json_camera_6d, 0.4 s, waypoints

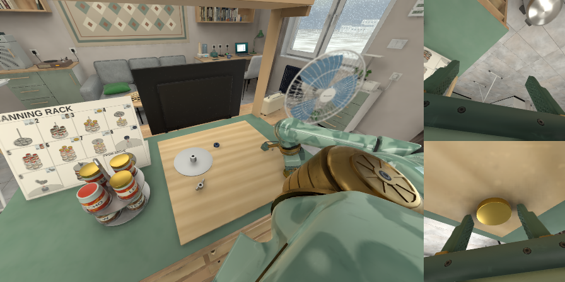R 321 125 583, 34 78 53, 23 -62 75, 72. L -459 218 17, -33 53 78, -61 50 -61, 110. Base. Head -52 39. Camera 489, 0 -78 -63
{"right": {"position": [0.321, 0.125, 0.583], "rotation": [-0.913, 0.136, 0.385, 0.226, -0.617, 0.754], "gripper": 0.072}, "left": {"position": [-0.459, 0.218, 0.017], "rotation": [0.715, 0.680, -0.160, -0.615, 0.504, -0.607], "gripper": 0.110}, "base": [0.000, 0.000, 0.000], "head": [-0.902, 0.681]}

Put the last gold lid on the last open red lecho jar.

{"right": {"position": [0.321, 0.125, 0.583], "rotation": [-0.913, 0.136, 0.386, 0.226, -0.617, 0.754], "gripper": 0.042}, "left": {"position": [-0.460, 0.218, 0.017], "rotation": [0.715, 0.680, -0.160, -0.615, 0.504, -0.607], "gripper": 0.110}, "base": [0.000, 0.000, 0.000], "head": [-0.901, 0.681]}
